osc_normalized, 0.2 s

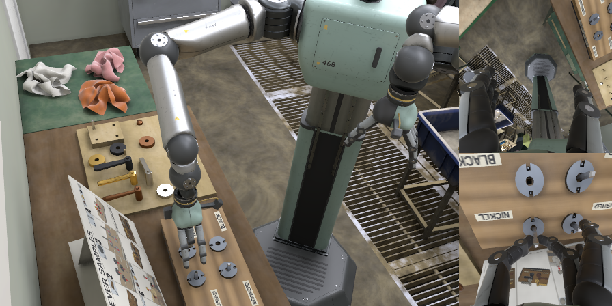R 565 -300 99, 6 5 -100, 79 60 8, 2, tips 0 -11 145, 23 78 145, 0 9 146, -23 79 145. L 394 117 428, 0 0 -100, 0 -100 0, 126, tips 0 76 145, 23 -74 147, 0 -74 147, -23 -74 147. Base. Camera 1307 -10 1160, -71 -18 -68, -31 95 6

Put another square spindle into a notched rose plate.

[-0.004, 0.000, -0.034, 0.000, 0.000, 0.000, 1.00, 0.000, 0.000, 0.000, 0.000, 0.000, 0.000, 0.000, 0.000, 0.000, 0.000, 0.000, 0.000, 0.000, 0.000, 0.000, 0.000, 0.000, 0.000, -1.00, 0.000, 0.000, 0.000, 0.000, 0.000, 0.000, 0.000, 0.000, 0.000, 0.000, 0.000, 0.000, 0.000, 0.000, 0.000]
